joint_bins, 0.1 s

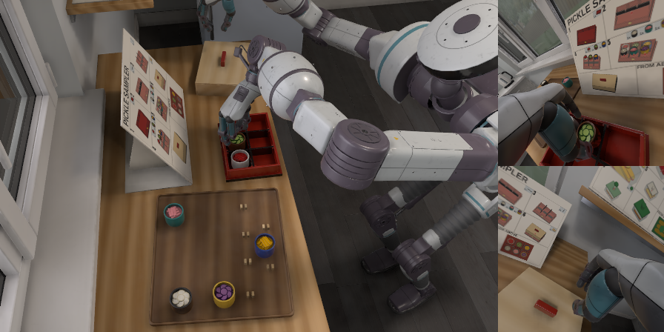R joints 36 68 45 116 58 -105 28, 541 -670 168, 6 -3 -100, 88 -48 7, 27, tips 22 34 153, 30 82 155, 6 82 154. L joints 144 -4 -95 94 77 -104 123, 652 -259 84, 0 0 -100, -88 -48 0, 37, tips 21 -18 153, 21 -97 155, 9 -54 92. Torso joints 280. Base. Camera 1027 670 1102, -27 -59 -76, -91 41 0

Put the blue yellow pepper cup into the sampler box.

128 128 128 128 128 128 128 60 128 128 128 128 128 128 128 128 128 129 136 128 134 128 128 126 87 128 128 128 128 128 128 128 128 128 128 128 128 128
